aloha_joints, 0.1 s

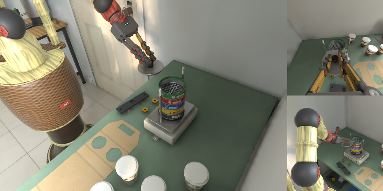R joints -38 -14 56 101 83 -34 131, 569 230 279, 78 -9 -62, -12 -99 0, 23. Torso joints 248. Base. Camera 943 -265 675, -47 56 -69, 81 59 -7
[-0.671, -0.247, 0.975, 1.762, 1.449, -0.599, 2.279, 0.17, 0.248, 0.000, 0.000, 0.000]

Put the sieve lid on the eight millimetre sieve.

[-0.645, -0.264, 0.983, 1.774, 1.428, -0.590, 2.281, 0.08, 0.248, 0.000, 0.000, 0.000]
